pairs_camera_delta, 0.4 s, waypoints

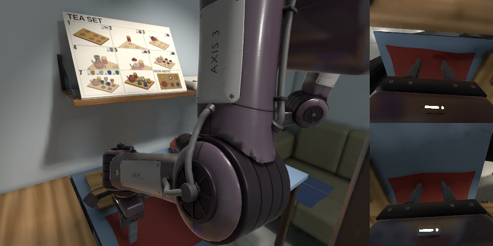R 0 269 679, -5 95 31, 60 28 -75, 48. L -157 298 565, -5 95 31, -60 -28 75, 51. Base. Camera 502, 5 -95 -31

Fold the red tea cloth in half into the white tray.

R: position x=-1 y=+21 z=+10 rotation rx=+0.0 ry=-0.3 rz=-0.2 | L: position x=-1 y=+23 z=+8 rotation rx=+0.0 ry=+0.1 rz=-0.1 | base forward=+0 left=+0 turn_left=+0.0
